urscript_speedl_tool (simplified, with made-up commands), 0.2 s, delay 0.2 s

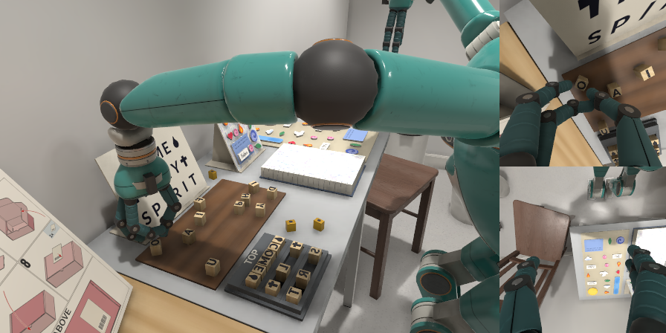R 383 180 995, 0 100 0, -47 0 -88, 126, tips 0 -75 146, 12 74 147, -12 74 147. L -185 391 497, 0 100 1, 81 0 59, 4, tips 0 14 146, 12 -23 146, -12 9 131. Base. Camera 1223, -2 47 88, 100 4 0

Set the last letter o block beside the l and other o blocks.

right: speedl(in_tool([0.000, 0.000, 0.000, 0.00, 0.00, 0.00]), a=5)
right: rq_move(0)
right: set_thumb([0.000, 0.000, 0.000])
right: set_index([0.000, 0.000, 0.000])
right: set_middle([0.000, 0.000, 0.000])
left: speedl(in_tool([-0.003, 0.008, 0.043, 0.00, 0.00, 0.00]), a=5)
left: rq_move(253)
left: set_thumb([0.000, 0.000, 0.000])
left: set_index([0.000, 0.000, 0.000])
left: set_middle([0.000, 0.000, 0.000])
set_base([0.000, 0.000, 0.00])
